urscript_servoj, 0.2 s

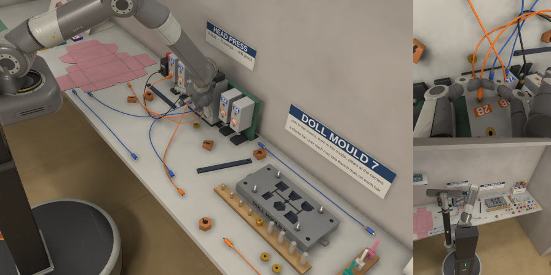R joints 26 55 10 89 18 41 -149, 685 -96 97, 20 36 -91, -12 93 34, 0, tips 0 -14 159, 30 126 155, 0 6 162, -30 126 156. Torso joints 867. Base. Camera -28 -1224 1107, 42 62 -66, 86 -51 6
servoj([0.4510, 0.9636, 0.1682, 1.5572, 0.3090, 0.7238, -2.6087])
rq_move(255)
set_thumb([0.000, -0.014, 0.159])
set_index([0.030, 0.126, 0.155])
set_middle([0.000, 0.006, 0.162])
set_ring([-0.030, 0.126, 0.156])
set_torso([0.867])
set_base([0.000, 0.000, 0.0000])

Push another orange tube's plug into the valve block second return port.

servoj([0.4434, 0.9725, 0.1651, 1.5371, 0.3036, 0.7318, -2.6010])
set_thumb([0.000, -0.001, 0.151])
set_index([0.030, 0.126, 0.156])
set_middle([0.000, -0.014, 0.148])
